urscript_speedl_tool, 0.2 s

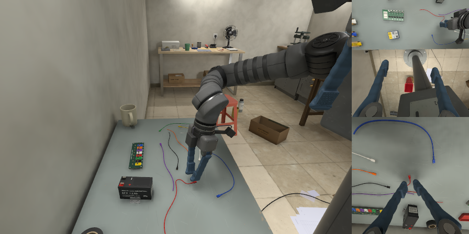R 59 448 463, -14 99 -6, 41 0 -91, 17. L 255 134 244, 0 100 0, 10 0 99, 124. Camera 492, 0 46 89, 100 -1 0

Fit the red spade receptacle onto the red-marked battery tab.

speedl(in_tool([0.018, 0.002, 0.084, 0.01, 0.00, 0.05]), a=5) # right
rq_move(232) # right
speedl(in_tool([0.000, 0.000, 0.000, 0.00, 0.00, 0.00]), a=5) # left
rq_move(0) # left
